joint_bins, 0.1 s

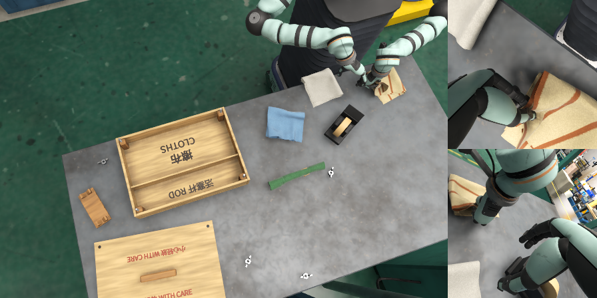R joints 19 57 -20 128 86 -84 29, 387 -211 1003, 0 0 -100, 71 71 0, 60, tips 13 3 105, 18 76 105, 4 76 105. L joints 57 2 -64 72 83 -117 19, 387 -42 878, 10 68 -73, -1 73 68, 0, tips 13 -31 105, 19 -40 105, 3 -40 105. Torso joints 339. Base. Camera 842 -850 2091, -29 10 -95, 31 95 1

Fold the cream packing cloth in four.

128 128 128 128 128 128 128 189 128 128 128 128 128 128 128 128 128 128 127 128 126 127 129 127 0 128 128 128 128 128 128 128 128 128 128 128 128 128
